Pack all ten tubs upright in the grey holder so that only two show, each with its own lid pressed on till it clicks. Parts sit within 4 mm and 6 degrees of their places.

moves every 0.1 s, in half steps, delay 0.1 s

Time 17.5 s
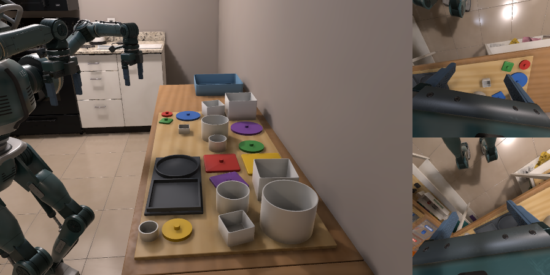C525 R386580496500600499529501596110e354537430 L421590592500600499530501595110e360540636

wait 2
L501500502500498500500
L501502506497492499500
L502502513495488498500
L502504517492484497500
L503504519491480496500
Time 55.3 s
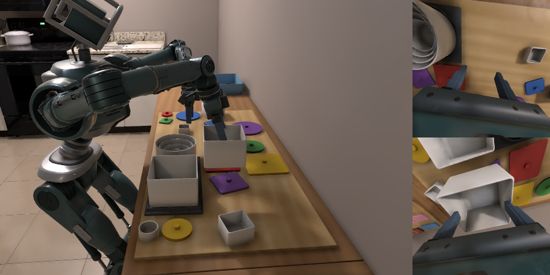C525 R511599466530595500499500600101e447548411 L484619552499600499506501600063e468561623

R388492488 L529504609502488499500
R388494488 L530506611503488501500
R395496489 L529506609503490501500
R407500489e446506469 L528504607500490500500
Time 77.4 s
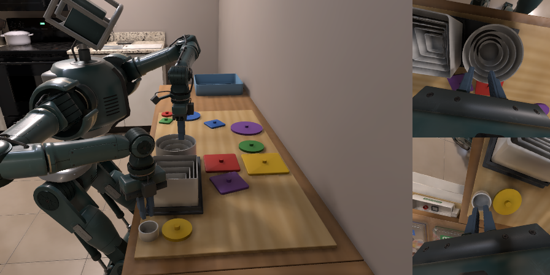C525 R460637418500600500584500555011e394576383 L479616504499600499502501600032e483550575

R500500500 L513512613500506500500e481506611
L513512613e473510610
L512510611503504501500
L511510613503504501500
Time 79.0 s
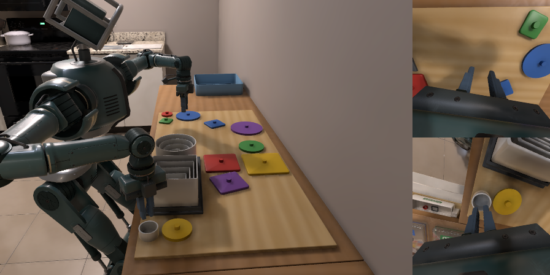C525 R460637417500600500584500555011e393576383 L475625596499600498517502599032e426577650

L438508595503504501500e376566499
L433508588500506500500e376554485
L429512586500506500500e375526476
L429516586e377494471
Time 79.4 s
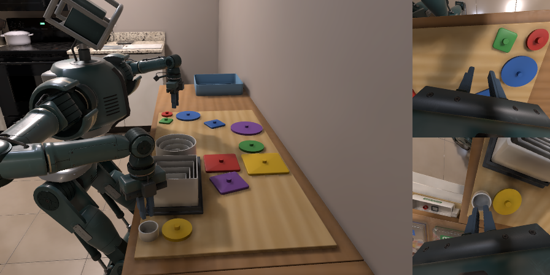C525 R460637418500600500584500555011e393576383 L461627615500600497521503598032e400589650

L441530573503502501500e397480470
L452544560503504501500e424488470
L472548537
L487540518
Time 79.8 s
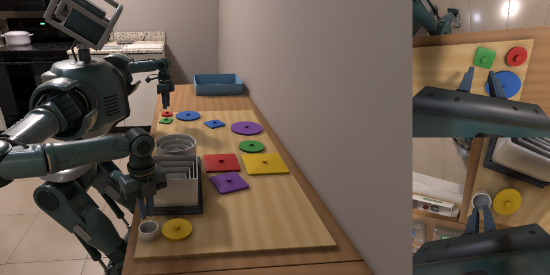C525 R460637417500600500584500555011e393576383 L449634629500600498523502597032e378588644

L496524505
hold
hold
hold
R500526500
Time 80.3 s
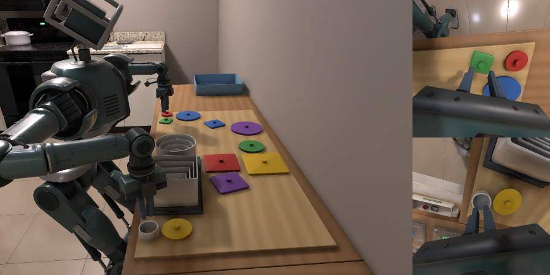C525 R460637417500600500584500555011e394576383 L448638630500600499523501597032e375588642

R501550502
R501556502
R500544500
R500530500
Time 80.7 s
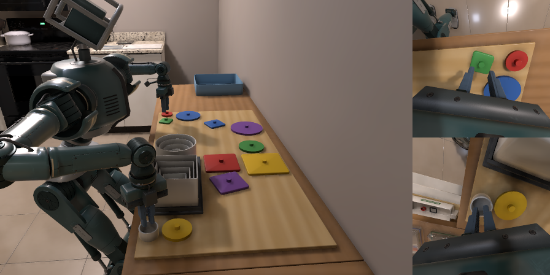C525 R460644418500600500584500555011e395576383 L449638630500600499523501597032e375588642

R500516500500500500515
R500508500
R500504500
hold
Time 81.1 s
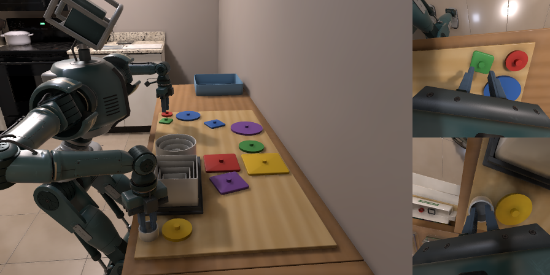C525 R460649418500600500584500555023e396577383 L449638630500600499523501597032e375588642

R500502500
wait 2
R500472500
R500440504
R503412514
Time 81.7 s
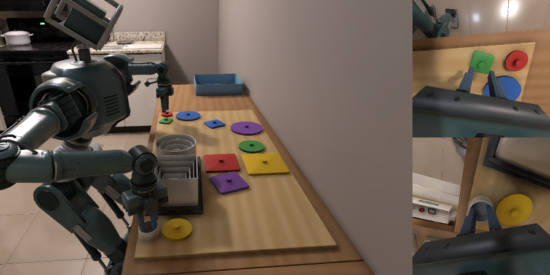C525 R460647418499600500584501555024e396577383 L449638630500600499523501597032e375588642

R504400525
R506398542
R508404559
R512418575
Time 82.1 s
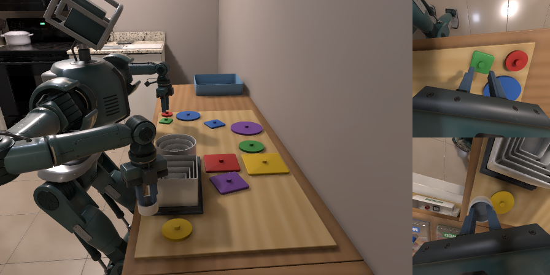C525 R461627423500600500584500555024e397574383 L449638630500600499523501597032e375588642

R514432589
R515446600
R516460606e590432535
R517474613
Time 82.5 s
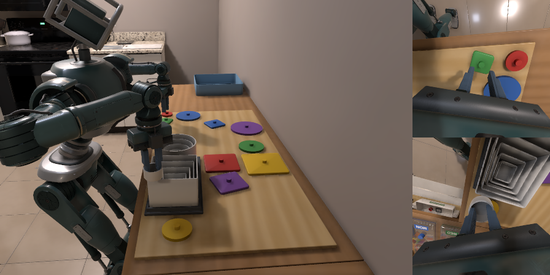C525 R463612440500600499584500555024e412563386 L449638630500600499523501597032e375588642

R517484613
R518490614
R519494616e594452578
R519496616e587456586
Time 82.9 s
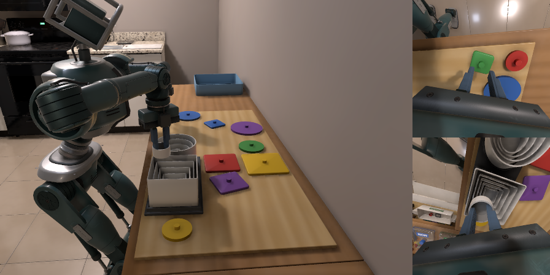C525 R467608464500600499584501555024e433551398 L449638630500600499523501597032e375588642

R518496614e581466591
R518496614e574474597
R517500613e566480599
R517514604e556490592
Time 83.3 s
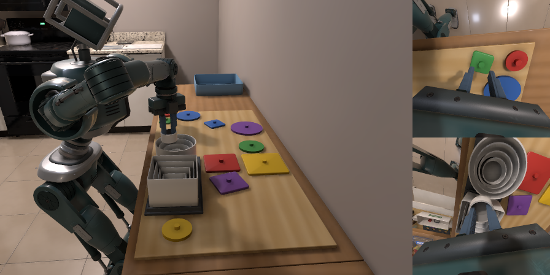C525 R470607488500600498584501555024e450543417 L449638630500600499523501597032e375588642

R515530587
R511540553
R506540524
R504526507
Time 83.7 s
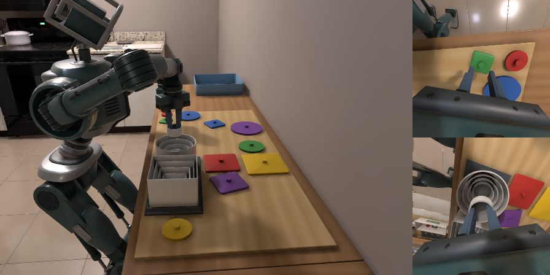C525 R473612505500600498584501555024e460542434 L449638630500600499523501597032e375588642

hold
hold
hold
R500532500 L500526500
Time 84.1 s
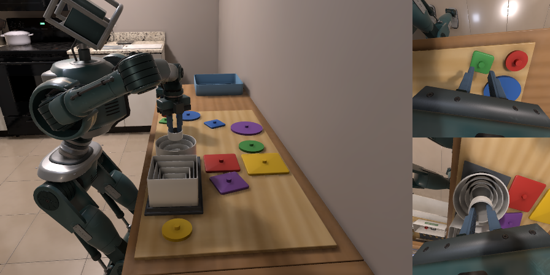C525 R473615506500600499584500555024e461544435 L449638630500600499523501597032e375588642

R500566500 L500550500e502504499
R500594500 L500556500e500506500
R502598499 L500544500
R499584498e519536515 L500528500500498500500
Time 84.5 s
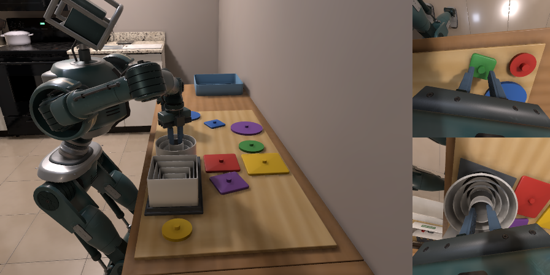C525 R473629506500600499584500555024e464549436 L449647630500600499523501597032e375588642

R499562498 L500516500500498500476
R500538500 L501508502
R500522500
R500512500 L500502500
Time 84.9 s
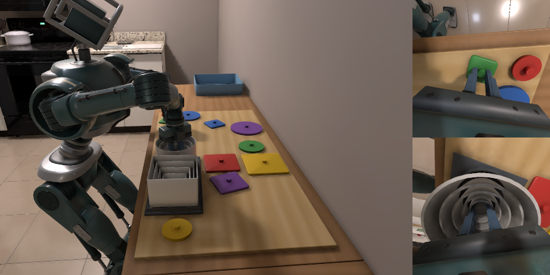C525 R473641506500600499584500555024e467556438 L449651630500600499522501598017e375588642

R501506502
R501504502
hold
R500500500500500500490
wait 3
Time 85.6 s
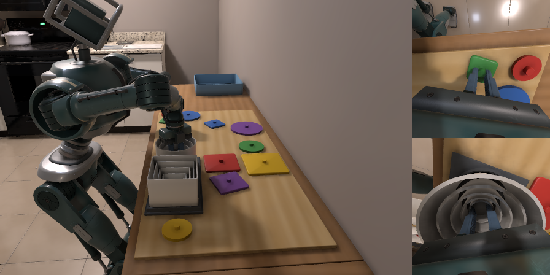C525 R473643506500600499584500555024e468557439 L449651630500600499522501598016e375588642

hold
R500500500500500500496
hold
hold
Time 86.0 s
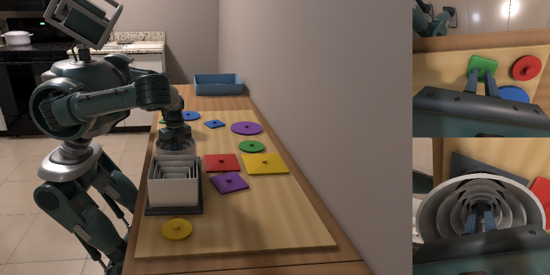C525 R473643506501600499584500555013e468557439 L449651630500600499522501598016e375588642

R500470500 L507474492
R500436500 L518450477e521502510
R502406499 L540446450500498500500e553502524
R499396494 L561460426500496500500e595496537
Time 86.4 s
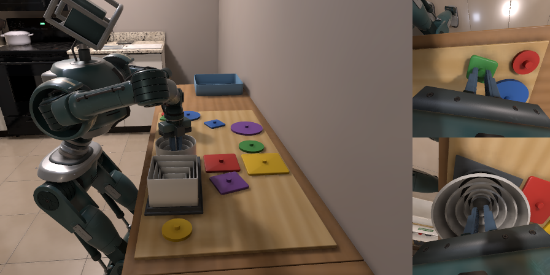C525 R473634506501600499584500555013e466554437 L451644627500600499522501598016e377588643

R496412462 L573470415500494500500
R491438426498500501519 L575474410498494501500
R488468398e442490404 L571474407500494500500
R487486387e434506397 L566474405500494500500
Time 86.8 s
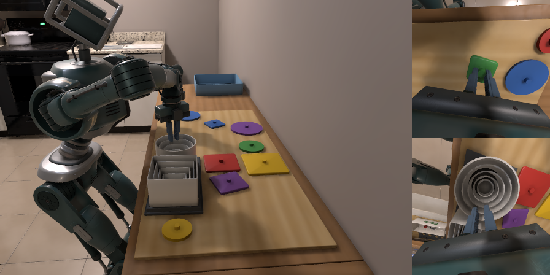C525 R472617496501600499584500555018e458546427 L466638610499600499518501598016e400585651

R487496383e425516397 L557474401499494498500
R488496380e416524402 L549472394499494498500
R486496381e408530408 L538470390499494498500
R486496381e403536417 L531470390498494501500
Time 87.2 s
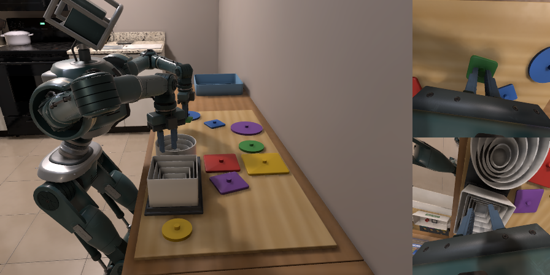C525 R470616475500600499584500555032e443548406 L477633592499600500514500599016e429576649

R486498381e400540428 L523470387497492499500
R488498380e399546439 L518472385499492498500
R489496382e401548452 L509472385500494500500
R488496380e402550463 L506470385498494501500e592456412
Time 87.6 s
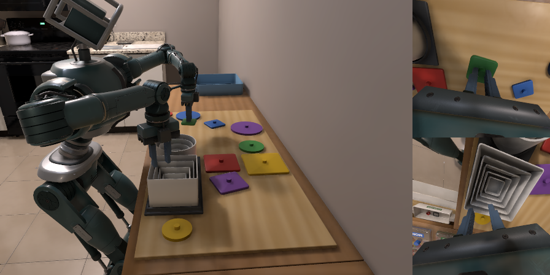C525 R467615447500600500584500555032e422557390 L482626565499600500508500600016e454568638

R488496380 L501470385498494501500e580458407
R487496383 L497472385499494498500e570462401
R488496394 L495472386499494498500e561468396
R490496406 L493472386500494500500e551468393
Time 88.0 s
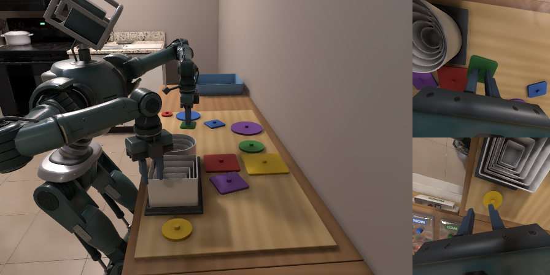C525 R464614423500600500584500555032e403568384 L482620541499600500504500600016e472559618

R492498423 L491472386498494501500e541470391
R494498440 L488472385498494501500
R497498468500500500500 L488470385497494499500
R501500488 L486472386499494498500
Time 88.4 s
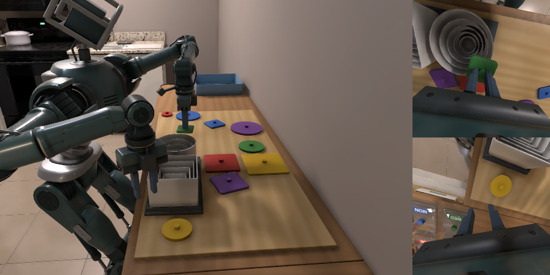C525 R463614410500600500583500555032e394573383 L481614520498600500500500600016e481553595

L486472386500492500500
L488472385500492500500e494482388
L489472387497494499500e484482391
L488472385497494499500
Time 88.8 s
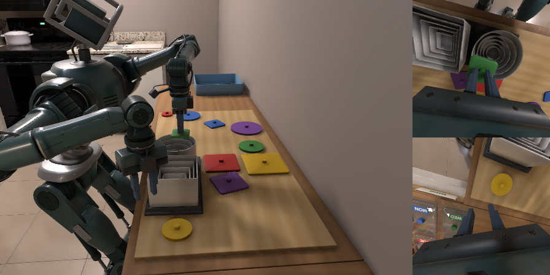C525 R463614408500600500583500555032e394574383 L478608493498600501494499600016e483549571

L486480386497494499500
L488496389499494498500
L491526403
L494552427499496498500
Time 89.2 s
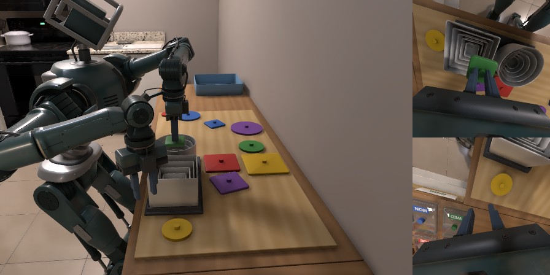C525 R463614409500600500584500555032e394574383 L475605470498600500490500599016e478549547

R500500500 L499560458e490528463
L501548484e499520485
L501528497e503510496
hold
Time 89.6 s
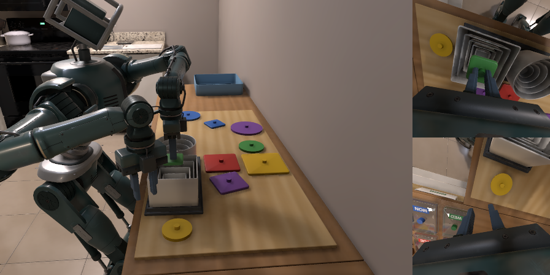C525 R463614408500600500584500555032e394574383 L474616462499600500488500599016e475555537

hold
hold
L501524502
L501550502501500502500
R500500500 L501570502
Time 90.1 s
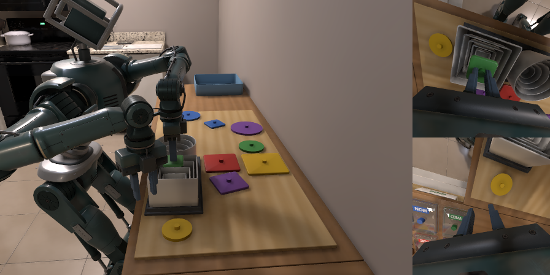C525 R463614408500600500584500555032e394574383 L474618462499600500488500599016e475556537

L502576499
L500564500e504530494
L500546500e501518497
L500532500e500512496
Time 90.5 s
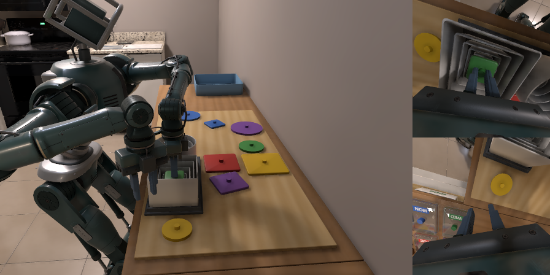C525 R463614408500600500584500555032e394574383 L475632462498600500488500599016e477564536

L500526500
L501524502
L500524500
L500518500
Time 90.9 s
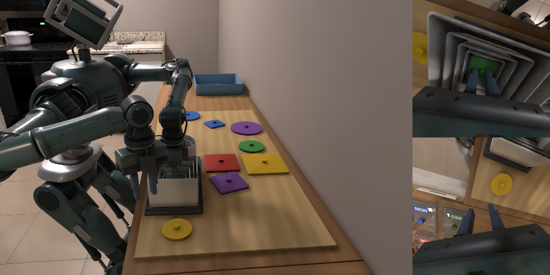C525 R463614408500600500584500555032e394574383 L475638462498600500488500599016e477566535

L500516500
L500508500
L500502500
L500500500
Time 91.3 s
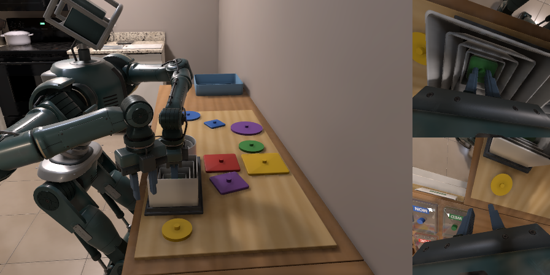C525 R462614409500600500584500555032e394574383 L475638462498600500488500599016e477566535

hold
hold
L500502500500502500513
hold
L500500500500500500500
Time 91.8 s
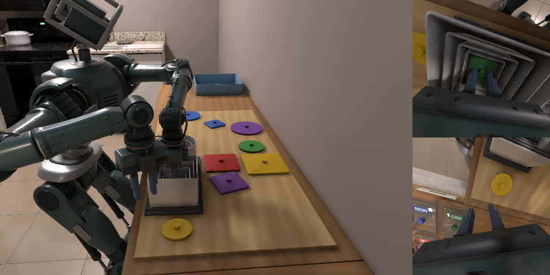C525 R463614408500600500584500555032e394574383 L475638462498600500489500599023e477566535

hold
L500484500
L500456500
R511508508501500502500 L501424502
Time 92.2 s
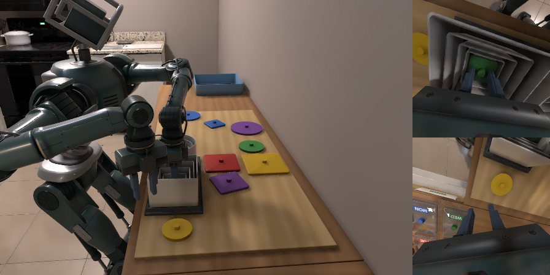C525 R463614408500600500584500555032e394574383 L475636462498600500489500599029e477566535

R528524524506500504500 L500402504e494446514
R548544541510500506500 L503408528500502500500e503446532
R561558554514500509500 L507428562e517452563
R561568554514500509500 L512460593501504502503e529466591
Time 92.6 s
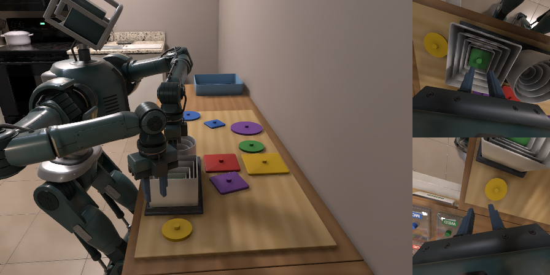C525 R469620414496600505584500555032e400571383 L475618466499600500490500599029e477556539

R552576545513500507500 L513488608501506502500e532480605
R533572528 L513508613500506500500e528492607
R516558514503500501500 L514514614500506500500e521498611
R505536504 L514514614501506502500e513502613
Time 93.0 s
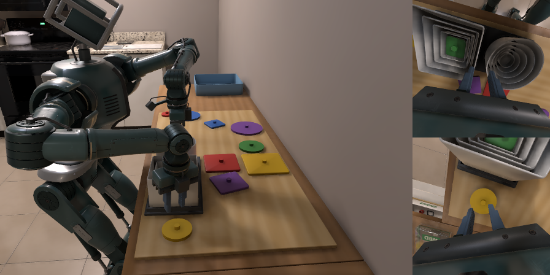C525 R478633422492599511584501555032e415567386 L477615485499600499493501600032e483551560

R503516501502500499500 L514514614e505504610
R500504500 L512516615503504501500
L512514615503506501500
L511514613503506501500
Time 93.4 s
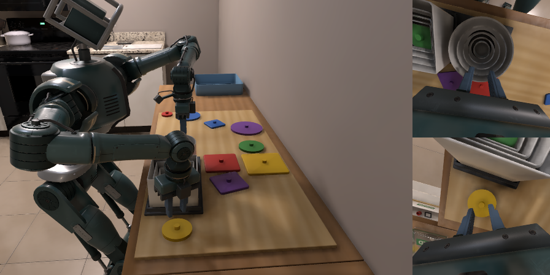C525 R479638423492599512584500555032e416568386 L480618512499600499497501600032e484552583

L512514615501506502500
L510514616500506500500e459516613
L507514614500506500500
L505512610502506499500
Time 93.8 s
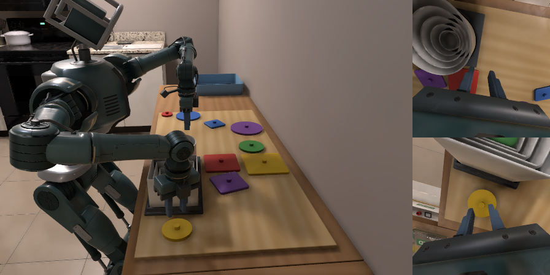C525 R479638423492599512584500555032e416568386 L482621536499600499501501600032e477556607

L504512613
L500512614503504501500
L496514615501506502500
L491514615500506500500
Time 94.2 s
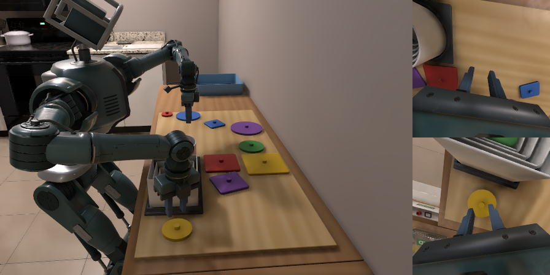C525 R479638423492599512584500555032e416568386 L482623559499600499505501600032e464562629

L488512612502506499500
L485512611503506501500
L482512613503506501500
L479514612500504500500
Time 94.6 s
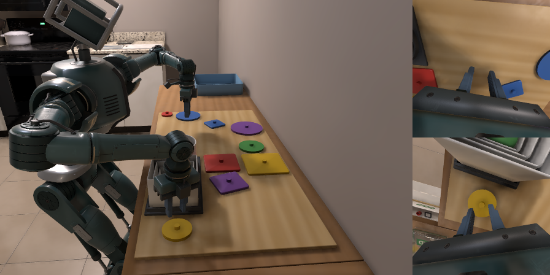C525 R479638422492599512584500555032e416568386 L479626582499600499510501600032e442571645

L472512611500506500500
L466512609e385546516
L464512609503506501500e387548508
L459512604e391552498
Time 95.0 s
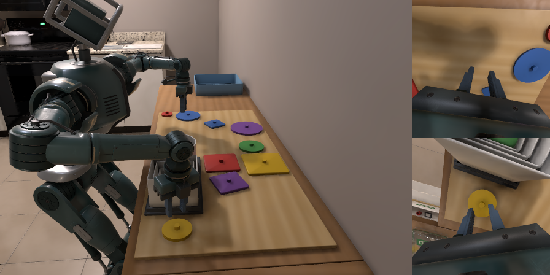C525 R479638422492599512584500555032e416569386 L473629605499600498513502599032e417580651

L455510604502506499500
L449512603500506500500e401524481
L449512603501504502500e411508480
L447512603503504501500e417494478
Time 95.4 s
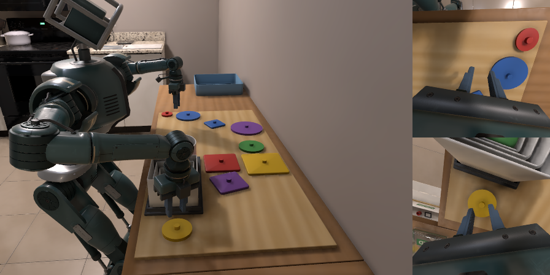C525 R479638423492599512584500555032e416568386 L463631626499600497518503598032e395589649

L447510603502506499500e425488476
L449512598502506499500
L454514591
L465520572503504501500
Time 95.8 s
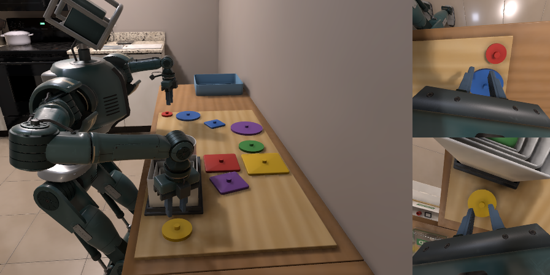C525 R479638423492599512584500555032e416568386 L452634647500600498521502598032e379588644

L476526546
L489522522
L496512509500500500500e496508497
hold
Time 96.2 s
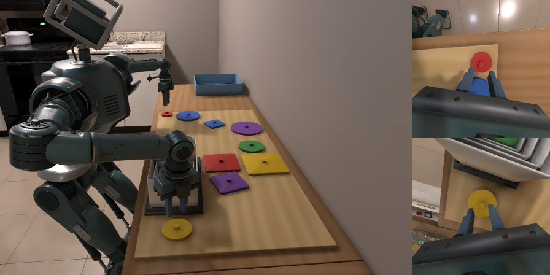C525 R479638423492599512584500555032e416568386 L447638655500600499523501597032e374588642

hold
hold
L500526500
L499550498
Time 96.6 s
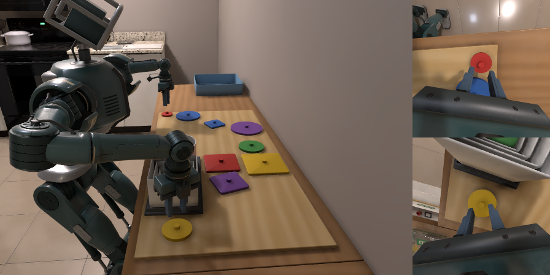C525 R479638423492599512584500555032e416568386 L448639656500600498522501597032e374589642

L500554500
L500542500e499510498
L500528500
L500516500502500499476
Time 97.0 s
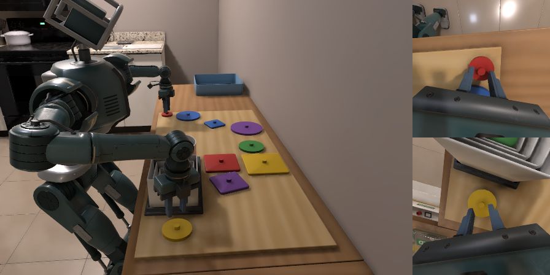C525 R479638423492599512584500555032e416568386 L447649655500600498522502597032e374589642

L500508500
L499506498500500500500
hold
L500502500
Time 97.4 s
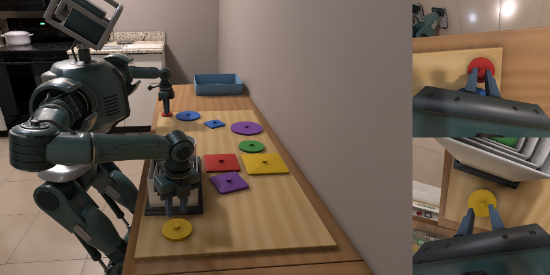C525 R479638422492599512584500555032e416568386 L447650655500600499522501597017e374590641

hold
hold
L506476490
L512450476
L530444444e522496511
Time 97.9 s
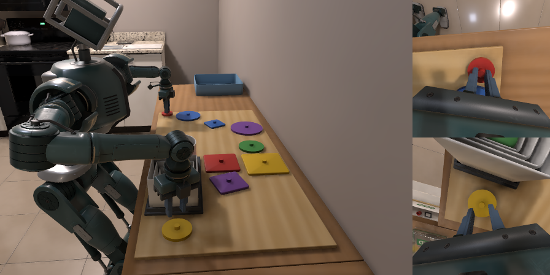C525 R479638423492599512584500555032e416568386 L448649655500600499522501598016e374590642

L543458417e539500518
L554468400e556496525
L555474397e568490528
L555474397e582486528
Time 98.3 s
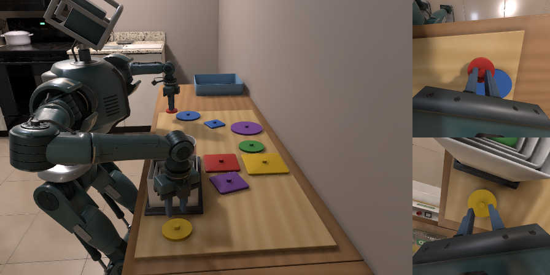C525 R479638423492599512584500555032e416569386 L457639637500600499522501597016e381588645

L553474398e592482525
L552474399e600478520
L551474397
L547474395
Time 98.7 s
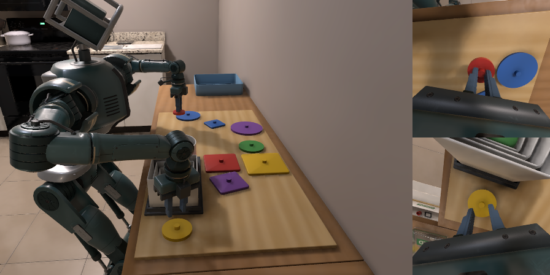C525 R479638423492599512583500555032e416569386 L468633616499600500522501597016e400585651

L542474393
L535474392
L531474390e617460474
L526474388e617454465
